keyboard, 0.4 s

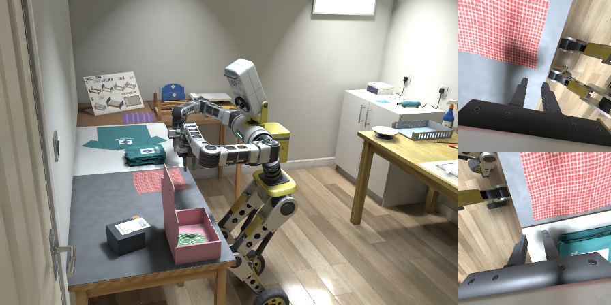R -237 844 2095, 1 100 0, -95 1 -31, 30. L -158 844 1854, 1 100 0, 95 -1 31, 29. Base. Camera 955, 2 38 93, 100 -4 0

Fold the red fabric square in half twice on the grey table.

R> f10 s2 L> a1 f10 w2
